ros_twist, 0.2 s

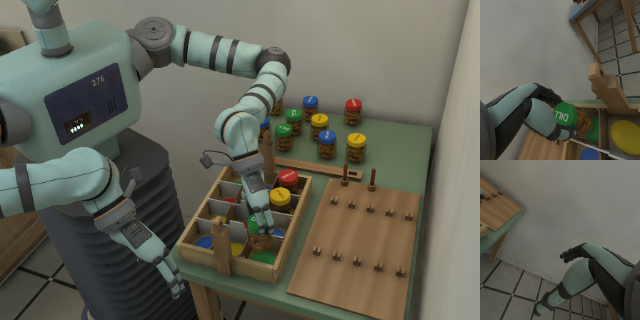R 508 -170 1037, -1 0 -100, 100 0 -1, 81, tips 13 -10 103, 18 89 104, 3 90 105. L 513 75 953, 0 0 -100, -91 42 0, 41, tips 13 -11 105, 18 -65 105, 3 -66 106. Base. Camera 949 -384 1624, -56 55 -62, 75 66 -9

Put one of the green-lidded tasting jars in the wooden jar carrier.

right_twist: {linear: {x: 0.000, y: 0.000, z: 0.000}, angular: {x: 0.00, y: 0.00, z: 0.00}}
right_gripper: {position: 0.081}
right_thumb: {thumb_x: 0.000, thumb_y: 0.000, thumb_z: 0.000}
right_index: {index_x: 0.000, index_y: 0.000, index_z: 0.000}
right_middle: {middle_x: 0.000, middle_y: 0.000, middle_z: 0.000}
left_twist: {linear: {x: -0.001, y: 0.003, z: -0.151}, angular: {x: 0.00, y: 0.00, z: 0.00}}
left_gripper: {position: 0.027}
left_thumb: {thumb_x: 0.000, thumb_y: 0.000, thumb_z: 0.000}
left_index: {index_x: 0.000, index_y: 0.000, index_z: 0.000}
left_middle: {middle_x: 0.000, middle_y: 0.000, middle_z: 0.000}
cmd_vel: {linear: {x: 0.000, y: 0.000}, angular: {z: 0.00}}
